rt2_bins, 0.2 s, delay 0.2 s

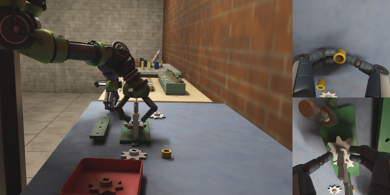R 379 -27 48, 0 0 -100, -99 11 0, 36, tips 0 -27 129, 12 26 130, -12 26 131. L 269 313 12, 0 0 -100, 25 97 0, 17, tips 0 16 127, 12 -18 130, -12 -19 130. Base. Camera 388 -1014 320, 3 98 -18, 100 -2 2

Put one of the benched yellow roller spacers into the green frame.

0 129 127 153 128 128 128 183 128 128 128 128 128 128 128 128 128 129 122 158 128 128 115 250 128 128 128 128 128 128 128 128 128 128 128 128
